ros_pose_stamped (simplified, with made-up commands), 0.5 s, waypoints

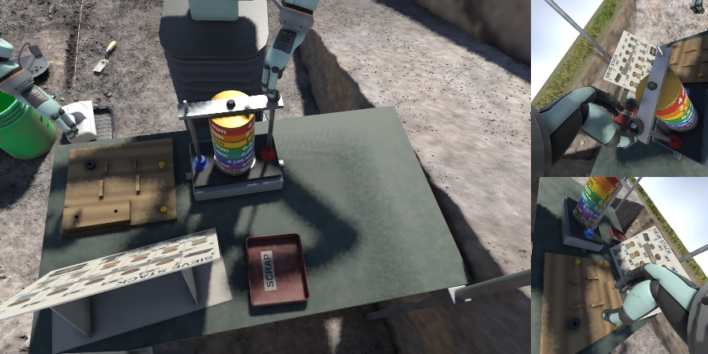R 414 -343 929, 0 1 -100, 67 74 0, 41, tips 12 13 104, 18 66 105, 3 67 105. L 414 148 1074, 0 0 -100, -90 43 0, 42, tips 13 -12 104, 18 -67 105, 3 -67 105. Base. Camera 900 89 1587, -46 6 -89, 4 100 4
right_pose: {position: {x: 0.4135, y: -0.3427, z: 0.9288}, orientation: {x: -0.358, y: -0.934, z: -0.002, w: 0.002}}
right_gripper: {position: 0.0411}
right_thumb: {thumb_x: 0.0125, thumb_y: 0.0125, thumb_z: 0.1044}
right_index: {index_x: 0.0176, index_y: 0.0660, index_z: 0.1054}
right_middle: {middle_x: 0.0032, middle_y: 0.0665, middle_z: 0.1052}
left_pose: {position: {x: 0.4144, y: 0.1485, z: 1.0742}, orientation: {x: 0.535, y: -0.845, z: -0.001, w: 0.000}}
left_gripper: {position: 0.0420}
left_thumb: {thumb_x: 0.0127, thumb_y: -0.0121, thumb_z: 0.1042}
left_index: {index_x: 0.0177, index_y: -0.0666, index_z: 0.1053}
left_middle: {middle_x: 0.0033, middle_y: -0.0666, middle_z: 0.1053}
base: {forward: 0.0000, left: 0.0000, turn_left: 0.000}

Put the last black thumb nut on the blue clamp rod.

right_pose: {position: {x: 0.4134, y: -0.3663, z: 0.7797}, orientation: {x: -0.358, y: -0.934, z: 0.000, w: 0.000}}
right_gripper: {position: 0.0409}
right_thumb: {thumb_x: 0.0126, thumb_y: 0.0132, thumb_z: 0.1044}
right_index: {index_x: 0.0176, index_y: 0.0657, index_z: 0.1054}
right_middle: {middle_x: 0.0034, middle_y: 0.0660, middle_z: 0.1052}
left_pose: {position: {x: 0.4143, y: 0.1484, z: 1.0742}, orientation: {x: 0.534, y: -0.845, z: -0.001, w: 0.000}}
left_gripper: {position: 0.0422}
left_thumb: {thumb_x: 0.0126, thumb_y: -0.0118, thumb_z: 0.1042}
left_index: {index_x: 0.0176, index_y: -0.0661, index_z: 0.1053}
left_middle: {middle_x: 0.0033, middle_y: -0.0667, middle_z: 0.1053}
